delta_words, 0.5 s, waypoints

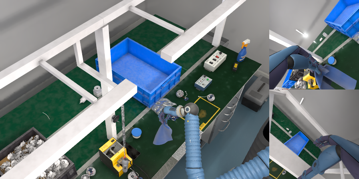R 512 720 1419, 0 100 0, -75 0 66, 116, tips 15 -27 139, 23 111 142, 6 111 142, -11 111 137. L 192 1516 1140, -30 95 -1, 83 26 -50, 3, tips 11 -24 144, 17 -42 142, 5 -42 143, -10 -42 138. Camera 2543, 0 73 68, 100 0 0

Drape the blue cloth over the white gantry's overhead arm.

R right 1 tipaway 0 L left 54 up 112 near 18 tipaway 2 ccw 15 tipleft 14 close 3t505476500i501514493m500508496r500500500
